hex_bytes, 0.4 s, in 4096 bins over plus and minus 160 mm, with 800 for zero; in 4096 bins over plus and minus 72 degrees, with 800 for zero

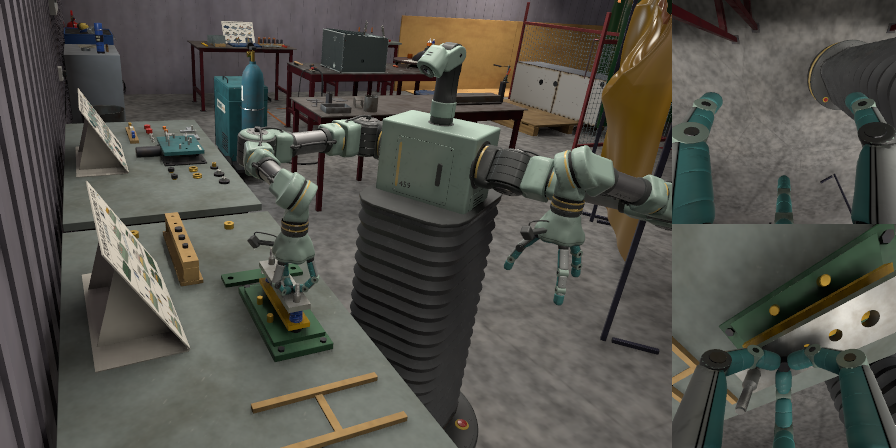R -59 646 1042, -1 100 -2, 58 2 81, 9, tips 0 -13 132, 12 6 132, -10 5 132. L 477 525 960, 0 100 0, -82 0 58, 142, tips 0 82 147, 71 -41 147, -71 -41 147. Base. Camera 753, 3 41 91, 100 -7 0

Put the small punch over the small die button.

8037F38057FE80382EED58007A682587285884B7B182E828800800800800800800000800800800800800800800800800800800800
